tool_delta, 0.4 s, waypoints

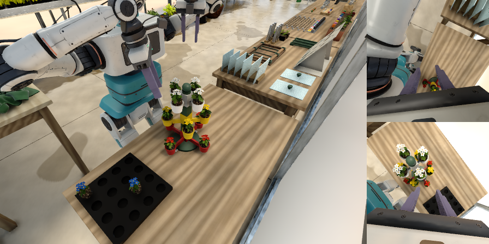R -90 364 545, 25 97 3, 8 1 -100, 53. L 34 341 961, 0 100 0, 99 0 -15, 50. Base. Camera 749, 0 69 72, 100 0 0

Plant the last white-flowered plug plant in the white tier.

R446533482500499500500 L500500500500500500500 B500500500
